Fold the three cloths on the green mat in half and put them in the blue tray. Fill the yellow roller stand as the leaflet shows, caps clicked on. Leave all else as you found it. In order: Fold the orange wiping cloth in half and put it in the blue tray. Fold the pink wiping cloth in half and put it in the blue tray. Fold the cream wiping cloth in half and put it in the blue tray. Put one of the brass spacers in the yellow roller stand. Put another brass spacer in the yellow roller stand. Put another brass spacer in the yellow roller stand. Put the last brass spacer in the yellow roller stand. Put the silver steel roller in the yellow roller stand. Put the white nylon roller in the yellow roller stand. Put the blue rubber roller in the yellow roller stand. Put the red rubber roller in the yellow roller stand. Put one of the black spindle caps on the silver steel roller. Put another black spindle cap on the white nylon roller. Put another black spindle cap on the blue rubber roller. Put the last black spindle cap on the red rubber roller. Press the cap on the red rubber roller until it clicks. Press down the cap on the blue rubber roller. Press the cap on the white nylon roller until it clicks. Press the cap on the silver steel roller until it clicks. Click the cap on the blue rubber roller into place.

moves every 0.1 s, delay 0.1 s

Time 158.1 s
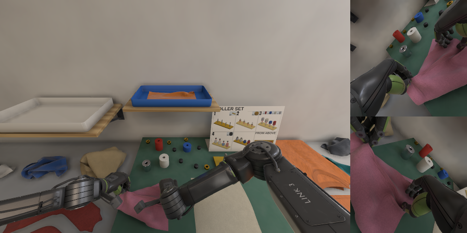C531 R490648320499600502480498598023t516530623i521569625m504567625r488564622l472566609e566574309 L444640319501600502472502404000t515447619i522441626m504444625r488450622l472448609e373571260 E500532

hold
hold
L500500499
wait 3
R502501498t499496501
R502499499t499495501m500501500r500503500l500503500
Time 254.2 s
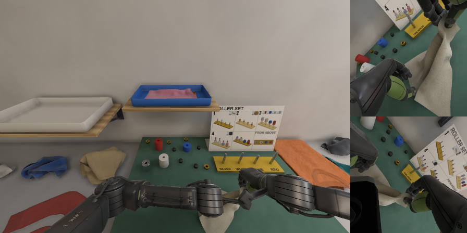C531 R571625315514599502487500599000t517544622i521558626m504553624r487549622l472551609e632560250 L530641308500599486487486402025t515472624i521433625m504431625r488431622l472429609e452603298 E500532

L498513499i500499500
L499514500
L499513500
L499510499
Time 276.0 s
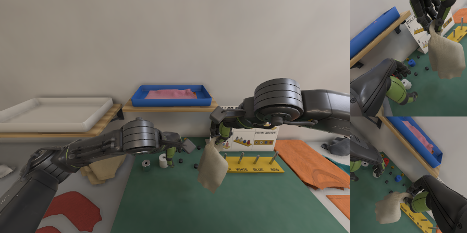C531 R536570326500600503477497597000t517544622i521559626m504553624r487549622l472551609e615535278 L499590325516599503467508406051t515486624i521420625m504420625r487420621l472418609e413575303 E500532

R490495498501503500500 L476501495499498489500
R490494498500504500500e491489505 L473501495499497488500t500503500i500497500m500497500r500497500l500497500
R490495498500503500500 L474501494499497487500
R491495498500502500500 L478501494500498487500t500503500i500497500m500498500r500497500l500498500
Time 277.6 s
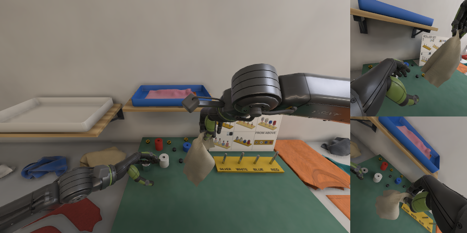C531 R526564325500600504487496599000t517544622i521559626m504553624r487549622l473551609e605526285 L481604318581559501488518402068t515495624i521412625m504412625r487411621l473412609e376590253 E500532

R499500499 L498520499499500490500
L499514499499500493500l499496499
L500507499
L501503499500500499500
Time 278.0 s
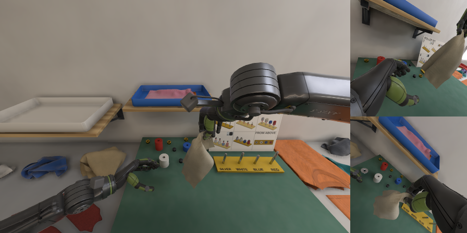C531 R525563325500600504487496599000t517544622i521559626m504553624r487549622l473551609e604526285 L480610318587550500490518402069t515495624i521411625m504411625r487410621l473410609e376592249 E500532

hold
hold
L500500499
hold
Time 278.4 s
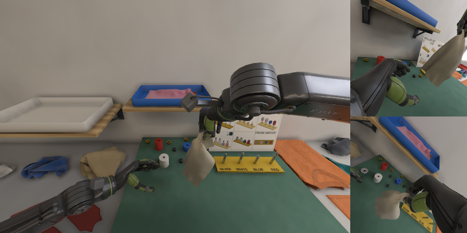C531 R525563325500600504487496599000t517544622i521559626m504553624r487549622l473551609e604526285 L480610318587550501490518402069t515495624i521411625m504411625r487410621l472408608e376592249 E500532

hold
hold
hold
hold
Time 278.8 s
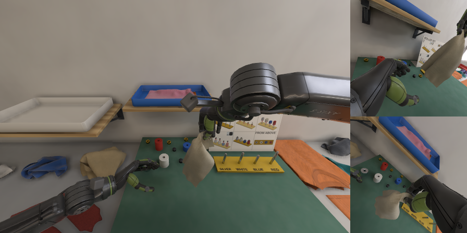C531 R525563325500600504487496599000t517544622i521559626m504553624r487549622l473551609e604526285 L480610318587550501490518402069t515495624i521411625m504411625r487410621l472408608e376592249 E500532

hold
hold
hold
hold
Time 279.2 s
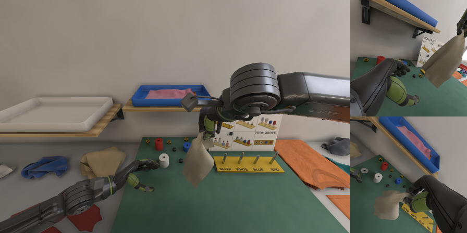C531 R525563325500600504487496599000t517544622i521559626m504553624r487549622l473551609e604526285 L480610318587550501490518402069t515495624i521411625m504411625r487410621l472408608e376592249 E500532

hold
hold
hold
hold
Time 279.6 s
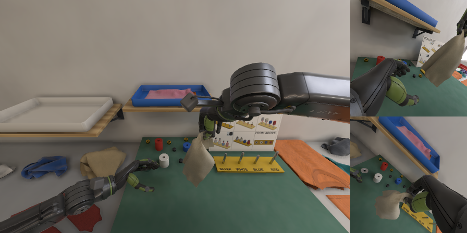C531 R525563325500600504487496599000t517544622i521559626m504553624r487549622l473551609e604526285 L480610318587550501490518402069t515495624i521411625m504411625r487410621l472408608e376592249 E500532

hold
hold
hold
hold
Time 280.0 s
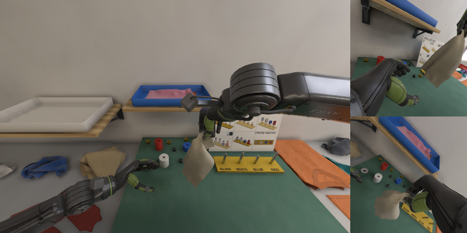C531 R525563325500600504487496599000t517544622i521559626m504553624r487549622l473551609e604526285 L480610318587550501490518402069t515495624i521411625m504411625r487410621l472408608e376592249 E500532

hold
R500495499 L500498499500500496500r501501500l500501500
R499488499 L500496499500500492500t501498500i500502500r501502500l500502501
R499482499 L499494499500500489500i500501500m500501500
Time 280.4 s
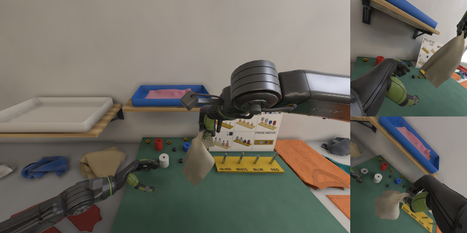C531 R525561325500600504487496599000t517544622i521559626m504553624r487549622l473551609e604525285 L480608318589545501491519402069t515495624i521412625m504411625r488411621l473410609e375592248 E500532

R499478499 L499493499500500486500r500502500l500502500
R499477499 L501493499500500485500t500494500i500503500m500502500
R499478499 L502493499499500485500t500499500i500501500m500500501r500502500l500501500
R499479499 L502493500499500486500t500494500i500504500m500502500
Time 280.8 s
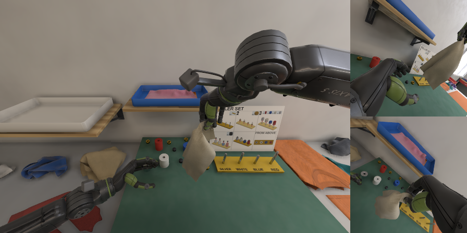C531 R525551325500600504487496599000t517544622i521559626m504553624r487549622l472551609e602521284 L481604318597524500495519402063t515491624i521414625m504412625r488413621l473412609e376593247 E500532

R499479500e494488496 L502492500499501486500t500499500i500502500m500504500r500503500l500502500
R499480500 L503493499498501486500t500495500i500503500m500501499
R499480499 L503493499498501486500t499500500m500503500r500502500l500502500
R499481499 L503494499499500486500t500496500i500503500m500501500
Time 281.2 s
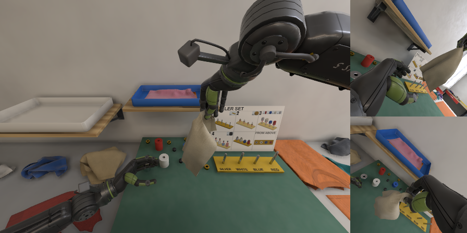C531 R524542325500600504487496599000t517544622i521559626m504553624r487549622l473551609e600516282 L482600318600503499498517402056t515488624i521417625m504415625r488416621l473414609e377595248 E500532

R499482499 L504493499498500486500t499500500m500504500r500502500l500502500
R499483499 L505493499498501486500t500496500i500503500m500501500
R499484499 L505494499498501487500t500500501i500501500m500503500r500503500l500502500
R499485500 L505494499498501487500t500496500i500502500m500501500
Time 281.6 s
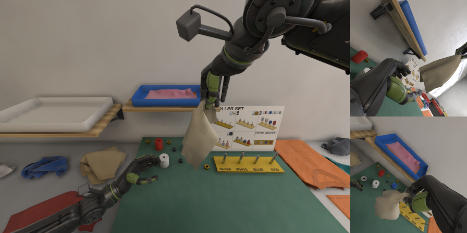C531 R523534325500600503487497599000t517544622i521559626m504553624r487549622l473551609e597513282 L484596318598482498501515401051t515485624i521420625m504418625r488418621l473416609e381601249 E500532

R499485500 L505495499498501487500t500501500i499500500m500499500r500502500l500502500
R499487499 L505495499498501487500t500496499i500503500m500501500
R499488499 L505494499498502487500t500501500i500500501m500500501
R499488499 L506494499498502487500t500496500i500502500m500501500
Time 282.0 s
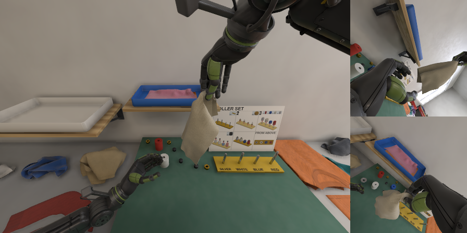C531 R523527325500600503487497599000t517544622i521559626m504553624r487549622l473551609e595511282 L486592318593462497502511401048t515483624i521422625m504419625r488420621l473418609e385606250 E500532

R499489499 L507495500498502488500t500501500i500501500r500501500l500501500
R499489499 L508495499497503488500m500503500
R499489499 L508494499497504488500m500503500r500501500l500501500
R499489499 L509495500497504488500
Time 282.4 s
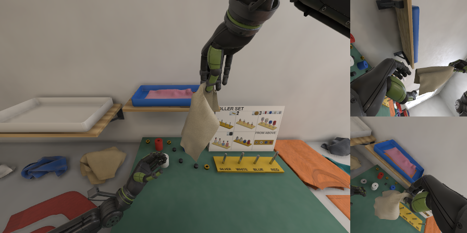C531 R522522325500600503487497599000t517544622i521559626m504553624r487549622l473551609e593509281 L488589318584445496499506400047t515484624i521423625m504421625r488421622l473419609e390612252 E500532

R500489499 L510495500498505488500i500501500m500501500r500501500l500501500
R499490499 L511495499498506488500m500501500
R499490499 L511494499497506488500r500501500l500501500
R499490499 L511495500497506488500t500499500m500501500
